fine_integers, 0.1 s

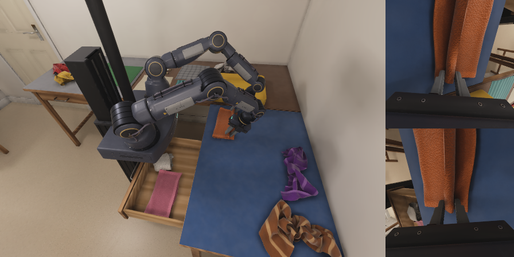R 470 42 828, -48 5 -88, 87 -7 -48, 21. L 502 245 828, -48 5 -88, -88 6 48, 21. Base. Camera 397 -660 1589, -13 68 -72, 99 14 -5
47040,4181,82813,-20049,-18483,4557,2119,50164,24485,82825,18791,-20268,-5274,2114,0,0,0

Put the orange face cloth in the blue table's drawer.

47559,4102,82887,-20875,-19221,3580,2118,50614,24375,82878,19438,-20999,-4040,2114,-10,-3,0
